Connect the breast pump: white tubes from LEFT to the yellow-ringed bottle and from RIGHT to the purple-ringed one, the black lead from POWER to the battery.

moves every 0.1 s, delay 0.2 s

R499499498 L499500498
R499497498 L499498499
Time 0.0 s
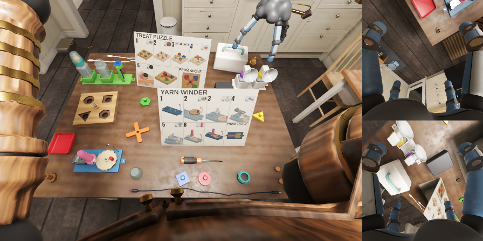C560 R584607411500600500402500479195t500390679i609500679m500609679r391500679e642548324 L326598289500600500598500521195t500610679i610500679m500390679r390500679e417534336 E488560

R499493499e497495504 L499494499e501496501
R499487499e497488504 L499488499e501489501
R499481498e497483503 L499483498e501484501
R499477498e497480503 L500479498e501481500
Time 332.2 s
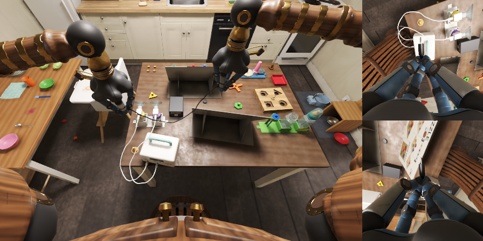C557 R541620371500600499450499413000t500492681i509500683m499510684r489500684e634548324 L442623340500600500453500588000t500509683i510496684m497494682r487504682e345562303 E500557

R470501539502489501500e463506526 L523501497500512500500
R472506539503488500500e463510524 L526502497500512499500
R473511539503488500500i454500467e462510522 L528503497500512499500
R474515540503488501500e462511520 L529504496500512500500
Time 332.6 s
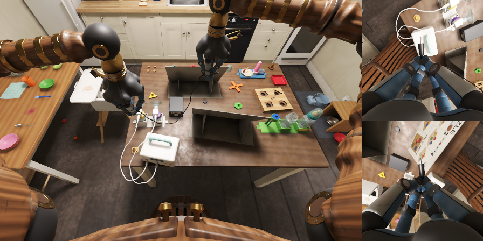C557 R527619389500600499465499406000t500492680i508500683m499509683r490499684e617549337 L451624340499600501471499596000t500509683i510496684m496494682r487504682e352562312 E500557

R475516540503488501500 L529504496500512500500
R476517539504488500500t500529480 L530504497500512499500
R476518538504488500500 L530506497500512499500
R476519536504488500500e457514514 L529507497501512500500
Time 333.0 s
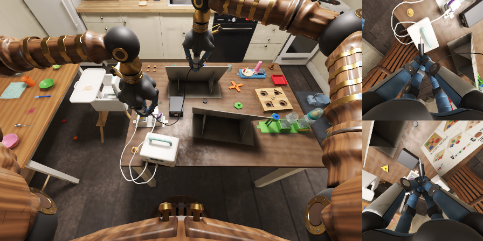C558 R515625407499600501483501401000t500492680i508500683m499509683r489499684e600553345 L464626339499600500489500599000t500509683i510496684m496494682r487504682e362562322 E500557

R480525530504488500500 L527512499501512500500
R485531523504489500500 L526518501501512499500
R489540514504490501500e480522504 L525525504502512499500t500477488i471504484m504525486r527496483
R493546507505491501500 L524530506502512500500t500475486i467504481m504528483r531496480e520520512
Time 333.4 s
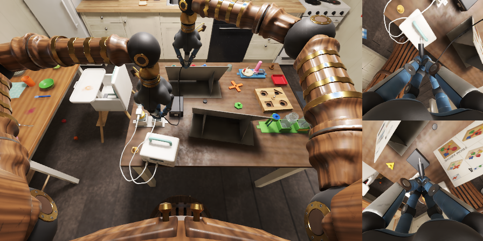C558 R504634423499600504502504400000t500492680i507500683m498509683r489499684e583559351 L476629338499600501508499600000t500509683i510496684m496494682r487504682e373564332 E500557

R496549503505491500500 L523533507503512500500t500472484i464504477m504532480r534496477
R497551501504491500500 L522535508503512499500t500469482i460504474m504536476r538496474
R497551500504491500500e490530499 L521535509503511499500t500467480i457504470m504540472r541496470
R496551500504492500500e489527498 L520535509503511500500t500465478i454504467m504543469r544496467
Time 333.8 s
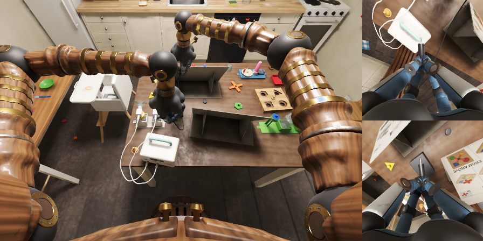C558 R499654428499600508517508402000t500492680i508500683m499509683r490499684e577570352 L487643342500600503526497596000t500509683i509496683m496494682r487504682e383572338 E500557

R496547500504493500500e488526498 L517535511503512500500
R497543500503493500500e487525497 L512536514503512500500
R498537500503495500500 L505536518503511500500
R499530501503496500500 L498536522503511500500
